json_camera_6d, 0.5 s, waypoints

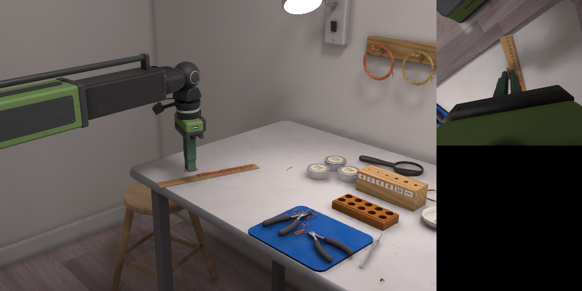R -78 57 1441, 2 94 35, -36 -32 88, 8. Camera 616, -2 -93 -36
{"arm": {"position": [-0.078, 0.057, 1.441], "rotation": [-0.933, 0.146, -0.329, -0.359, -0.321, 0.876], "gripper": 0.008}}

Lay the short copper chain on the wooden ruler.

{"arm": {"position": [-0.094, 0.053, 1.452], "rotation": [-0.910, 0.158, -0.383, -0.414, -0.318, 0.853], "gripper": 0.007}}
